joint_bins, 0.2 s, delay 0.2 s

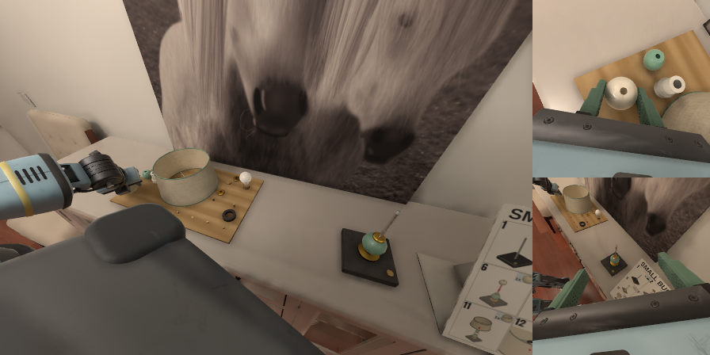R joints 98 59 -18 107 -63 94 -27, 406 -276 468, 36 75 -56, 93 -22 31, 110. L joints 110 119 -109 112 -139 58 81, 249 737 52, 25 59 -76, 93 -38 2, 47. Torso joints 461. Base. Head 35 41. Camera 148 49 506, 62 44 -65, 58 -82 0

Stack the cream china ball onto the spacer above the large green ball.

128 128 128 128 128 128 128 255 124 133 157 142 147 144 110 86 128 128 128 128 128 128
